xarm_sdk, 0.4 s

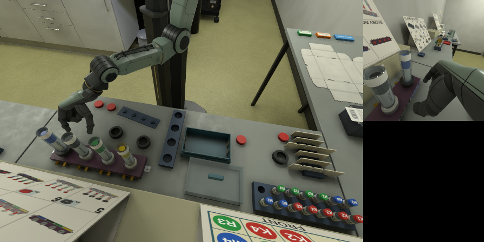R 54 -660 73, 30 -40 -87, -80 -60 0, 43, tips 19 14 149, 20 98 150, 8 52 90, -13 48 80. Base. Camera 572 -648 622, -38 43 -82, 73 68 2
arm.set_servo_cartesian([53.9, -660.3, 72.9, 179.7, -30.0, -53.2])
arm.set_gripper_position(315)
arm.move_thumb(19.3, 13.5, 148.5)
arm.move_index(19.8, 98.4, 149.9)
arm.move_middle(8.1, 52.2, 89.5)
arm.move_ring(-13.3, 48.4, 79.7)
base.move(0.0, 0.0, 0.0)

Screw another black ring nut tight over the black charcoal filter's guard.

arm.set_servo_cartesian([94.9, -596.0, 67.6, 180.0, -30.0, -37.5])
arm.set_gripper_position(318)
arm.move_thumb(18.5, 12.8, 148.7)
arm.move_index(19.7, 98.2, 149.9)
arm.move_middle(8.1, 52.3, 89.7)
arm.move_ring(-13.4, 48.2, 79.1)
base.move(0.1, 0.0, 0.0)
